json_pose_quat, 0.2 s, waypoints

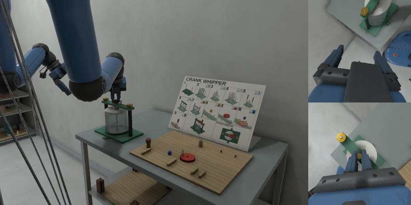R 489 116 178, 30 40 -87, 80 -60 0, 16. L 393 328 226, 50 -30 -81, -83 -44 -35, 94. Base. Camera -197 -710 453, 74 62 -27, 65 -76 0
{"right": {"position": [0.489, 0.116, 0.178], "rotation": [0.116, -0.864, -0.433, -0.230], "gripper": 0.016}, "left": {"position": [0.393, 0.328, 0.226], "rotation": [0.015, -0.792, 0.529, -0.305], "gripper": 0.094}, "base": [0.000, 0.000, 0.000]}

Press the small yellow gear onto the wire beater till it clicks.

{"right": {"position": [0.488, 0.116, 0.176], "rotation": [0.116, -0.864, -0.433, -0.229], "gripper": 0.000}}
